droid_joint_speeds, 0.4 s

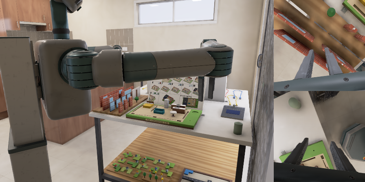R joints 92 28 -85 79 -90 96 -43, 704 -168 178, 0 0 -100, -100 -7 0, 66. L joints 90 76 -87 102 -90 93 16, 530 531 148, 1 0 -100, -17 -99 0, 32. Torso joints 687. Base. Camera -97 -874 478, 47 85 -25, 87 -49 -2

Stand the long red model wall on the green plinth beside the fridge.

[0.00, 0.00, 0.00, -0.01, 0.00, 0.00, 0.00, 0.49, -0.17, 0.25, 0.00, 0.10, -0.05, -0.15, 1.23, 0.75, 0.000, 0.000, 0.000, 0.000]
